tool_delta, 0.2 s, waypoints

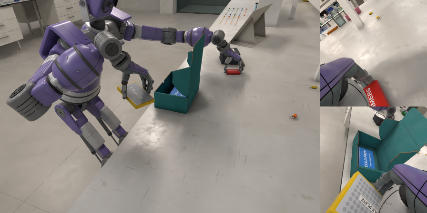R -101 410 725, -5 100 -5, 76 7 65, 80, tips 15 0 125, 21 95 126, 4 95 125, -12 90 121. L 421 562 1227, 0 100 0, -99 0 12, 71, tips 16 -9 125, 21 -97 127, 4 -94 125, -13 -94 122. Base. Camera 1479, -1 55 83, 100 2 0

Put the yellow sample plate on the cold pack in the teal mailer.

R500500500500500500485t501521501i499486501m500492500r500500500 L500500500500500500485t499480498i500507502m500511499r501506500
